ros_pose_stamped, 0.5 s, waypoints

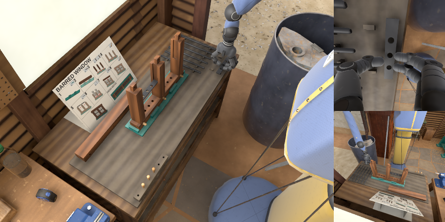R 498 -560 36, -1 1 -100, -99 13 1, 22, tips 0 -24 159, 15 21 160, -15 21 160. Base. Camera 345 605 1239, 22 -51 -83, -91 -41 0
pose: {position: {x: 0.4982, y: -0.5604, z: 0.0360}, orientation: {x: 0.659, y: -0.752, z: -0.004, w: 0.000}}
gripper: {position: 0.0221}
thumb: {thumb_x: 0.0000, thumb_y: -0.0237, thumb_z: 0.1592}
index: {index_x: 0.0152, index_y: 0.0207, index_z: 0.1601}
middle: {middle_x: -0.0152, middle_y: 0.0210, middle_z: 0.1602}
base: {forward: 0.0000, left: 0.0000, turn_left: 0.000}

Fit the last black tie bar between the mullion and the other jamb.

pose: {position: {x: 0.4983, y: -0.5604, z: 0.0360}, orientation: {x: 0.659, y: -0.752, z: -0.004, w: 0.000}}
gripper: {position: 0.0035}
thumb: {thumb_x: 0.0000, thumb_y: -0.0170, thumb_z: 0.1556}
index: {index_x: 0.0152, index_y: 0.0142, index_z: 0.1581}
middle: {middle_x: -0.0152, middle_y: 0.0133, middle_z: 0.1579}
